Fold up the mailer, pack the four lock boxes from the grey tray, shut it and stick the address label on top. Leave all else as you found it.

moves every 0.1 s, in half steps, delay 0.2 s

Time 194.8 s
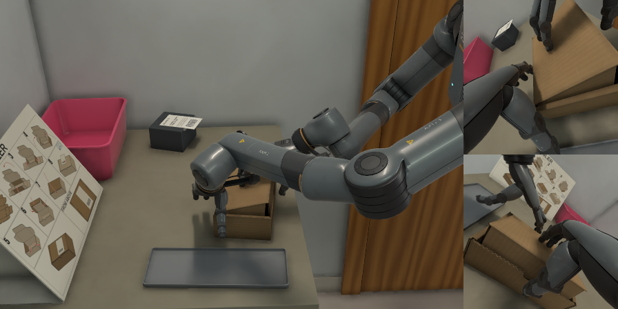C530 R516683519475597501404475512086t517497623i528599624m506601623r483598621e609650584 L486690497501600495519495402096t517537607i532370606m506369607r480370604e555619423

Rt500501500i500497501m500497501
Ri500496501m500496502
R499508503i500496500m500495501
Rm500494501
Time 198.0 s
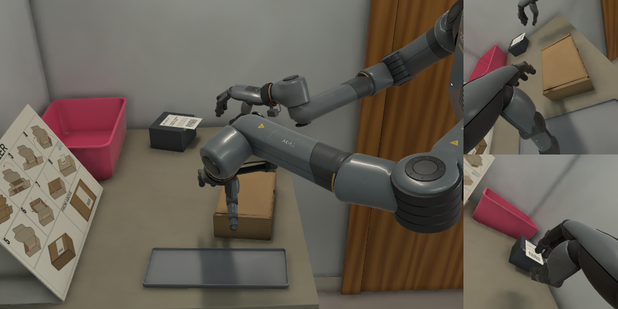C530 R492668590451584524425446537029t517524623i526570625m506570625r485571621e618639605 L492667476500600500521500402096t517537607i532370606m506369607r480370604e565608400

hold
hold
hold
hold
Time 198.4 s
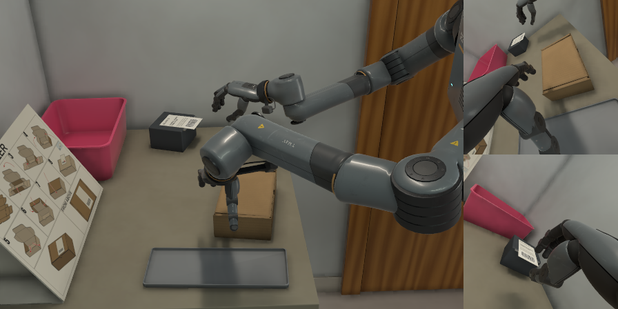C530 R491667594450583525426444538030t516523624i526570625m506570625r485571621e617638606 L492667476500600500521500402096t517537607i532370606m506369607r480370604e565608400

R500502500
R499502498
hold
hold
R497502505503500501500
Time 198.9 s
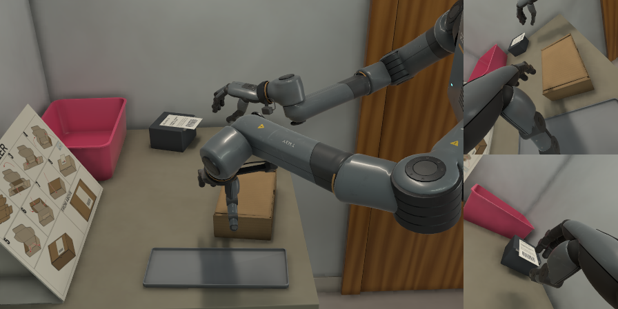C530 R491668594450583525426444538030t516523624i526570625m506570625r485571621e617639605 L492667476500600500521500402096t517537607i532370606m506369607r480370604e565608400

R485518518506494511500
R473536532509488520500
R469548540510484524500
R468550538509482527500
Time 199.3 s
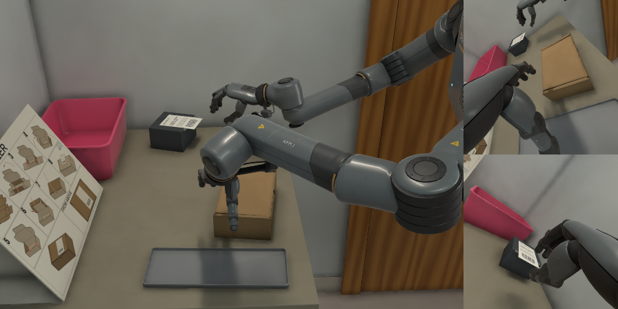C530 R488670596445579526428439534030t516523624i526570625m506570625r485571621e617639605 L492667476500600500521500402096t517537607i532370606m506369607r480370604e565608400

R467546534507482523500e474494492
R466540530507484517500
R462524527504492511500
R458510520
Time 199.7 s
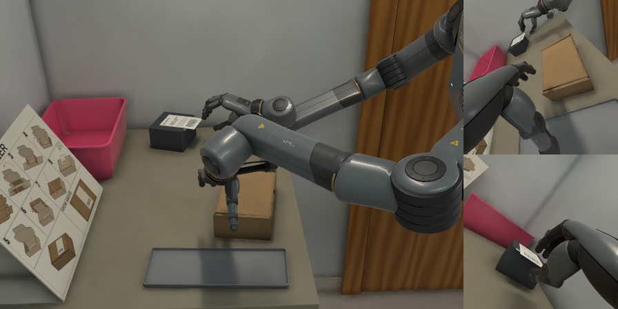C530 R480679604429567524437425521030t516523624i526570625m506570625r485571621e614641602 L492667476500600500521500402096t517537607i532370606m506369607r480370604e565608400

R456502514500498500500
R459500511
R475498508
hold
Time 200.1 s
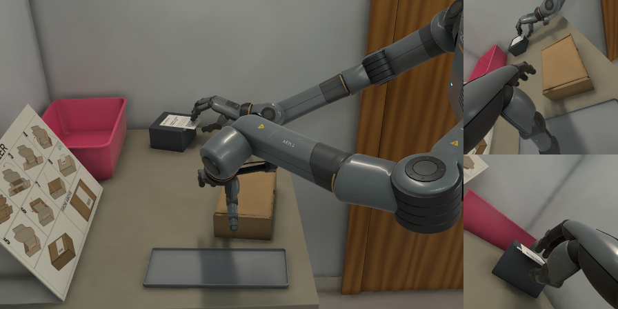C530 R471682608427564523439423518030t516523624i526570625m506570625r485571621e603636599 L492667476500600500521500402096t517537607i532370606m506369607r480370604e565608400

R500500500
Rt500503500i500497500m500496500r500497500
Rt500506500i499494500m500494500r500495500
Rr500495500
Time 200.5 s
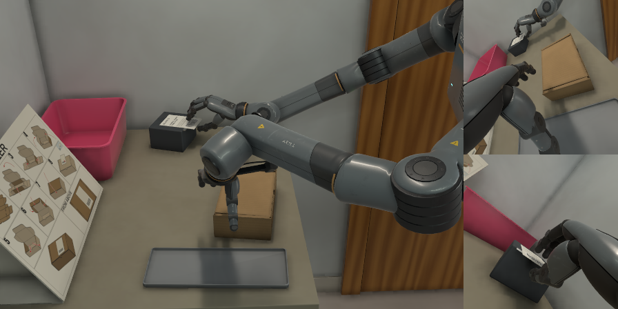C530 R469682609427564523439423518030t516523624i526570625m506569625r485570621e599634598 L492667476500600500521500402096t517537607i532370606m506369607r480370604e565608400

Rt500505500i499494500m500494500r500495500
Rt500504500i499494500m500494500r500495500
Rt500504500i499494500m500494500r500495500
Rt500504500i499494500m500494500r500495500
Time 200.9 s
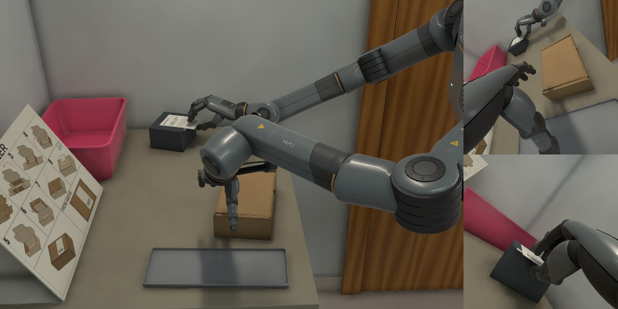C530 R469682609427564523439423518016t517530624i525562625m506562625r486564621e599634598 L492667476500600500521500402096t517537607i532370606m506369607r480370604e565608400

Rt500505500i499494500m500494500r500495500
Rt500505500i499494500m500494500r500495500
Rt500505500i499494499m500495499r500495500
Rt500506500m500499499r500495500
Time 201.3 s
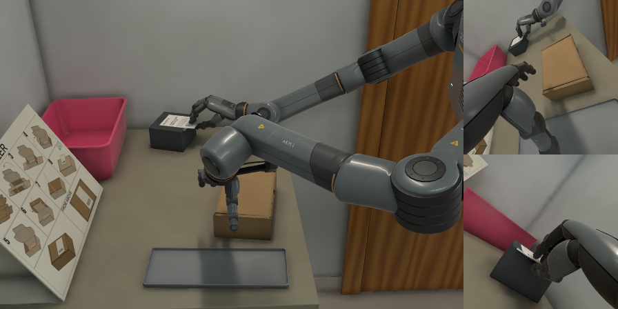C530 R469682609427564523439423518005t517534624i524556625m506556625r486559621e599634598 L492667476500600500521500402096t517537607i532370606m506369607r480370604e565608400

Rt501505498m500496498r501492500
Rt502513495i499493497m500495497r501492500
Rt502519493i499489496m500492497
Rt503520492i499488495r500496498
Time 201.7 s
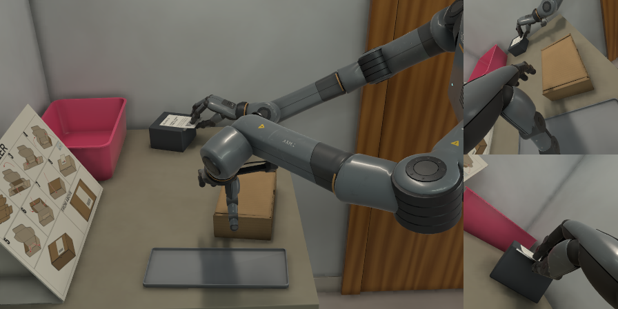C530 R469681609426564523439423518002t516535624i524553625m506554625r487551622e599634598 L492667476500600500521500402096t517537607i532370606m506369607r480370604e565608400

Rm500493497r500495497
Rr500494497
Rt502517494r500495498
Rm500493497
